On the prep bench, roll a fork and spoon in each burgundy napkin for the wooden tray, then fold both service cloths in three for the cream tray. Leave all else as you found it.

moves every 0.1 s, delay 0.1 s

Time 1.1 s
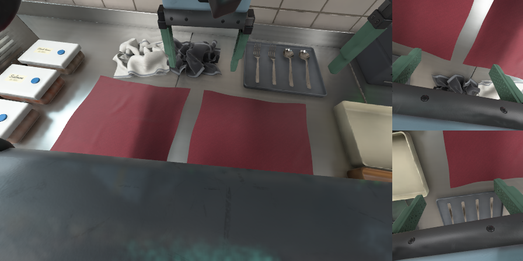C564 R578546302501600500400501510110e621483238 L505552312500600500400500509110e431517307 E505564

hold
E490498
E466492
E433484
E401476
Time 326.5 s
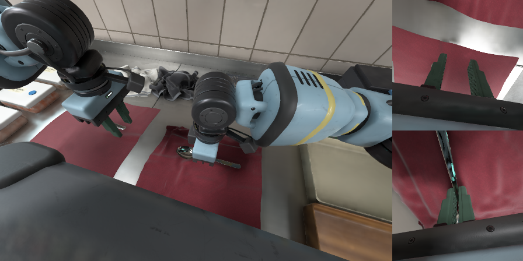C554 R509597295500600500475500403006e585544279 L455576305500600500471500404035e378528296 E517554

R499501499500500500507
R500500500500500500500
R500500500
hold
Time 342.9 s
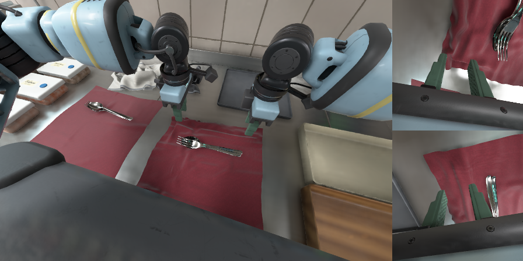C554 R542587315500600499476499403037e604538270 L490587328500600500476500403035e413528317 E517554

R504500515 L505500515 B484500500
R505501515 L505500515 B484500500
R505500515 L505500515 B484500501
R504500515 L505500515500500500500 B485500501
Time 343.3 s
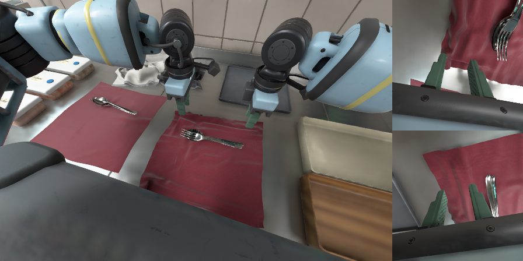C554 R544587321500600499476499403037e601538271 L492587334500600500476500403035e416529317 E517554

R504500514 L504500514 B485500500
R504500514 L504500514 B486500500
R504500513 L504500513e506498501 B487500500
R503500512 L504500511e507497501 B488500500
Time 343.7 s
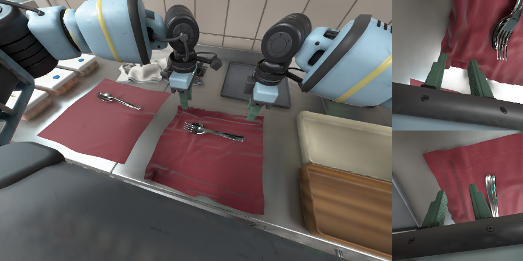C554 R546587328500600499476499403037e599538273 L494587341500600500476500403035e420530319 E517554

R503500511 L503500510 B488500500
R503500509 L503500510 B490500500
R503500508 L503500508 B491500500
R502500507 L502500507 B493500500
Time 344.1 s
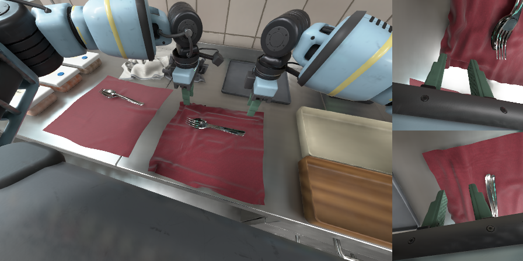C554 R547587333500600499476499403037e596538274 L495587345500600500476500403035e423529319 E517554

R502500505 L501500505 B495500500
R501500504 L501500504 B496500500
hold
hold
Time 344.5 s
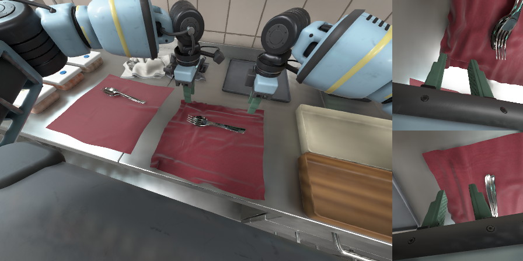C554 R548587335500600500476500403037e595538275 L496587348500600500476500403035e424529320 E517554

hold
R502506501 L501506501
R504512502 L501512501
R504516502 L501516500
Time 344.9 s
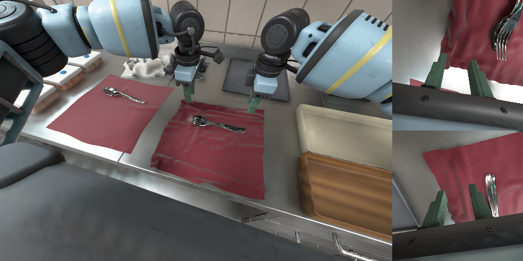C554 R549588335500600500476500403037e595539275 L497588348500600501476501403035e424530320 E517554

R504517502 L501517500
R504516502 L501516501
R503514501 L501514501
R502512501 L500511500
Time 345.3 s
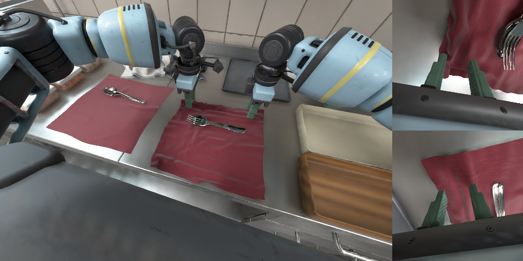C554 R550594336500600499476499403037e596543275 L497594348500600500476500403035e425533320 E517554

R501510500 L500509500499500500500
R500506500 L500507500
R500504500 L500505500
hold
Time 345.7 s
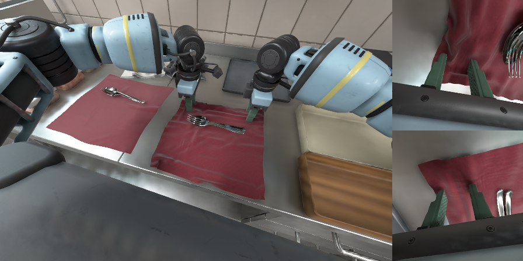C554 R551599336500600500476500403037e596545275 L497599348500600500476500403035e425535320 E517554

hold
hold
R500502500500501500494 L500502500500500500496
hold
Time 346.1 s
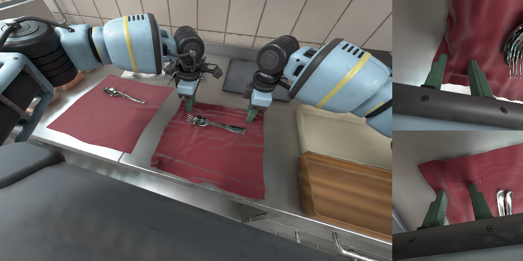C554 R551599337500600500476500403036e596545275 L497599348500600500476500403035e425535321 E517554

R500502501
hold
hold
hold
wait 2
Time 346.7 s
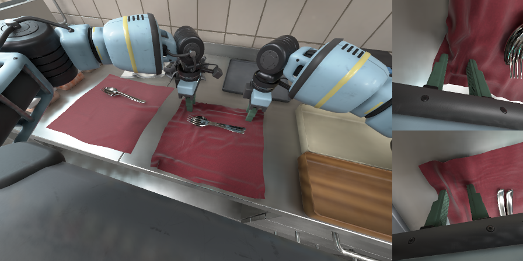C554 R551599337500600500476500403031e596545275 L497599348500600500476500403031e425536321 E517554

hold
hold
hold
hold
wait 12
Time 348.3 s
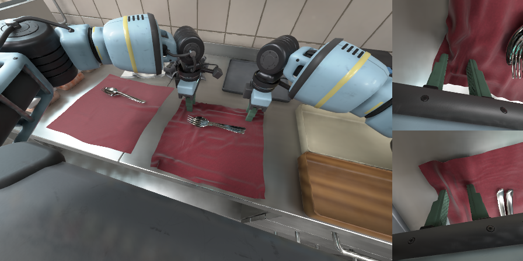C554 R551599337500600500476500403031e596545275 L497599348500600500476500403031e425535321 E517554

hold
hold
hold
hold
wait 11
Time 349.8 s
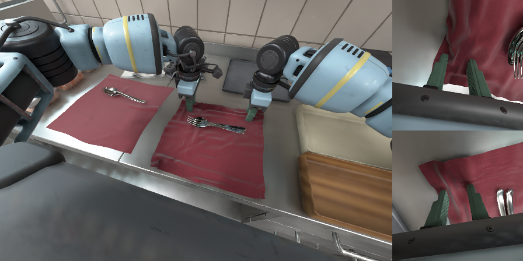C554 R551599337500600500476500403031e596545275 L497599348500600500476500403031e425535321 E517554

hold
hold
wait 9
R500502500500500500495 L500502501500500501494
hold
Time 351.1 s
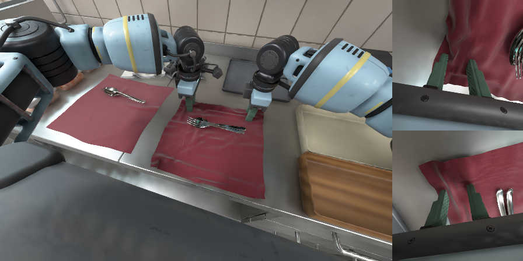C554 R551599337500600500476500403031e596545275 L497599348500600500476500403031e425535321 E517554

hold
R500502501
R501502501500499500495 L500502501499500500495
hold
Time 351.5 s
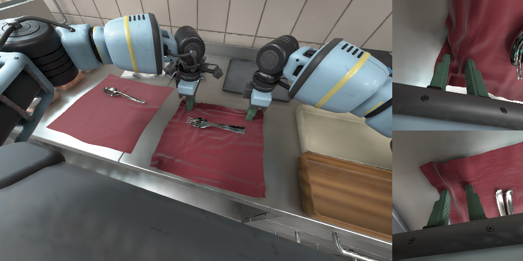C554 R551599337500600500476500403021e596545275 L497599349500600500476500403020e426535321 E517554

hold
R500502501500501500495 L500502500500500500495
hold
L499502501
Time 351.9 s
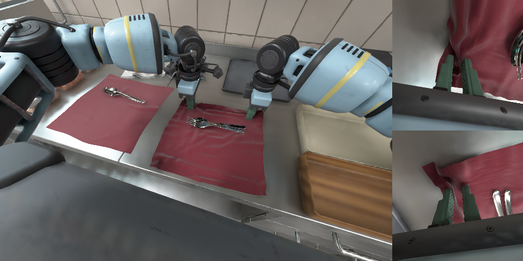C554 R551599337500600500476500403016e596545275 L497599349500600500476500403015e426535321 E517554

R500502500500500500494 L499502501500500500495
R500502501
L500502501
hold
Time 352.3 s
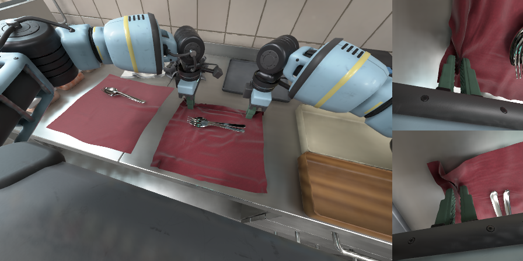C554 R551599337500600500476500403010e596545275 L497599349500600500476500403010e426535321 E517554

hold
R500502500500499500497 L500502500500500500497
hold
R501502501500500500504 L499502501
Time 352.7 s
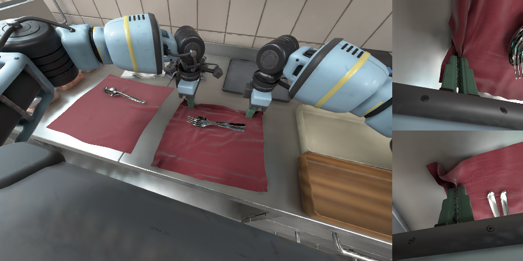C554 R551599337500600500476500403004e596545275 L497599349500600500476500403005e426536321 E517554

R501502501500500500495 L499502501499500500495
L500502501
hold
hold
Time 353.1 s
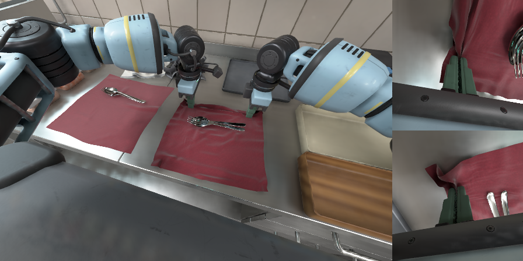C554 R551599337500600501476501403002e596545275 L497599349500600500476500403002e426536321 E517554

hold
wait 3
R500498500501501500500 L500499501502500500500
R500495500503501500500 L500495500503500500500
R500492499504500499500 L499492499504500499500
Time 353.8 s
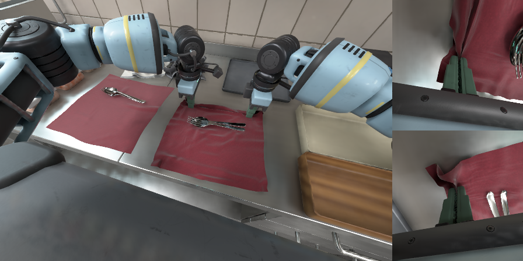C554 R551599337500600502476502403002e596545274 L497598349500600502476502403002e426535320 E517554

R499490498505500499500 L499490498505500499500
R499490497506500499500e508491496 L499489497506500498500
R499490495507500498500 L499489496507500498500
R498490492508500498500 L498488493509500498500
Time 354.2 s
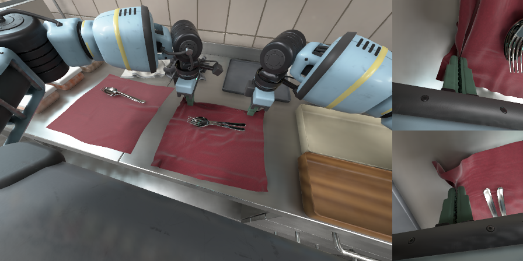C554 R551595336502599510476511404002e599542273 L497594348503599510476510403002e422533320 E517554

R498489490510500498500 L498488490510500498500
R497490488511500497500 L497488487511500497500
R497492486511500497500 L496489485511500497500e486490495
R496494485511500497500 L496492485512500497500e487491495
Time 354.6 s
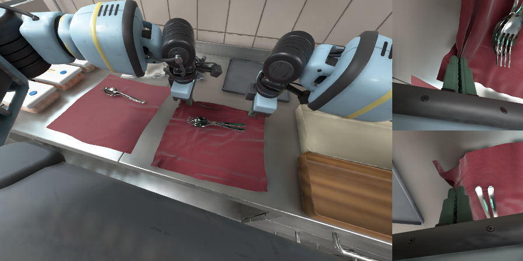C554 R549590332506596526477527406002e605540269 L496589343507596525477526406002e417530318 E517554

R497497486512500497500 L497497486513500497500e489494496
R498502486513500497500 L496501486513500498500e494500498
R497503486513500497500 L497501487513500497500e495502499
R497505487513500497500 L497503488514500497500e497504500
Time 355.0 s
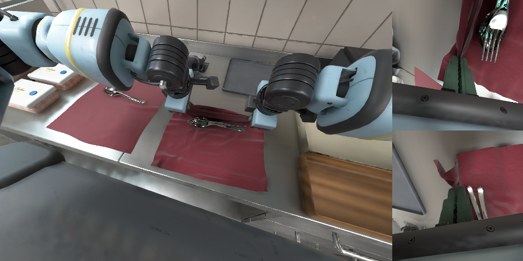C554 R548590325511589544479546414002e610539266 L494588337511589544478545413002e412527317 E517554

R497506489513500497500 L497505489513500497500e499505501
R498506490511500497500 L497505490511500497500e501504501
R498505491509500498500 L498505491510500497500
R498507492508500498500 L498506492508500498500
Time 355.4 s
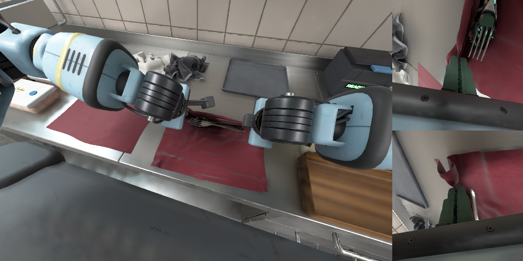C554 R547591320515579560481561423002e612541264 L493589332515579559481561423002e411529316 E517554

R499507494507500498500 L499507493507499499500
R499506496506500498500 L499507495506499499500
R499505496505501499500 L499506496505500499500
R499504497 L499503497503500499500
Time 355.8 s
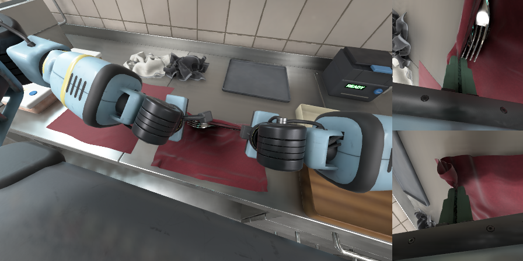C554 R546594318517572567483569430002e612544264 L492592329516572567483569430002e413532317 E517554

R499501500501500500500
R500500501
hold
R501500500500500500510 L500500500500501500510
R500500500500500500506 L500500500500500500506
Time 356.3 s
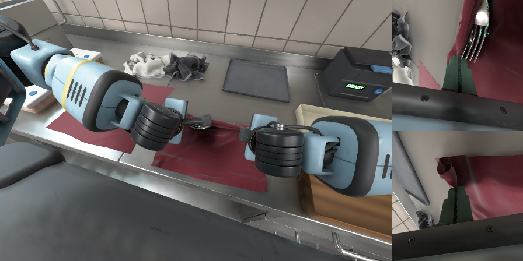C554 R546595318517571569483571431002e611546264 L492593328517571569483571431002e413533318 E517554

L500500500500500500504
R500500500500500500506
hold
hold
